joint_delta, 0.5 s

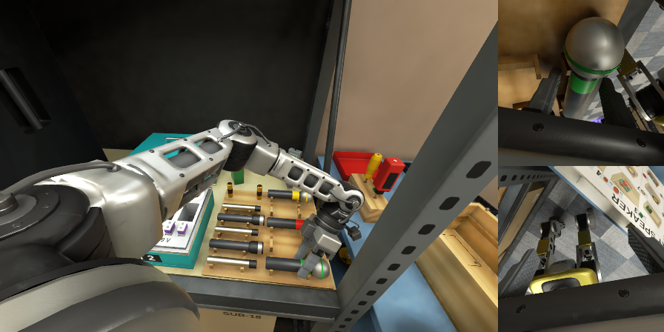R joints 117 48 -80 128 -57 101 -95, 281 -152 1167, 0 0 -100, 0 -100 0, 110. L joints 80 22 -110 75 -70 90 -8, 380 136 856, -54 9 -83, -73 -55 41, 48. Torso joints 455. Base. Head 43 35. Camera 104 60 1345, 59 56 -58, 68 -73 0

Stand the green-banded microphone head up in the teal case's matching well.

L496498497497499500501460 B500500500
